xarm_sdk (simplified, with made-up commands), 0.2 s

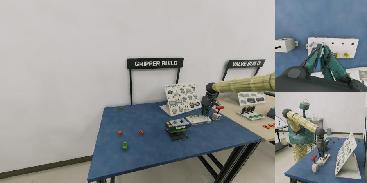R 785 -604 79, -1 0 -100, 9 100 0, 9. Base. Camera 144 -4 559, 92 -3 -39, -3 -100 0
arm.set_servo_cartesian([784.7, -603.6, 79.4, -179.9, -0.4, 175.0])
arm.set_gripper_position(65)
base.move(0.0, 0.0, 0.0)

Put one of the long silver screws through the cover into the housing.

arm.set_servo_cartesian([781.3, -597.3, 112.6, -179.9, -0.5, 173.5])
arm.set_gripper_position(1)
